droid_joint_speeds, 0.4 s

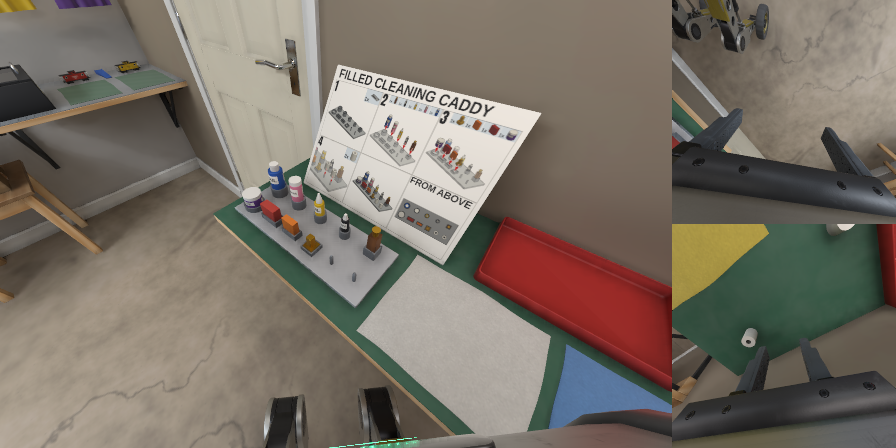R joints 86 136 -85 87 91 -82 15, 42 -708 118, 8 -16 -98, 90 44 1, 44. L joints -64 83 91 122 102 -115 27, 273 419 205, 0 0 -100, 0 100 0, 110. Torso joints 343. Base. Head -5 48. Camera 119 -7 414, 67 -6 -74, -9 -100 0

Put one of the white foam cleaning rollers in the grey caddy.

[0.19, -0.17, -0.34, -0.78, 0.02, 0.19, -0.54, 0.60, 0.00, 0.00, 0.00, 0.00, 0.00, 0.00, 0.00, 0.00, 0.000, 0.000, 0.000, 0.000, 0.00, 0.00]
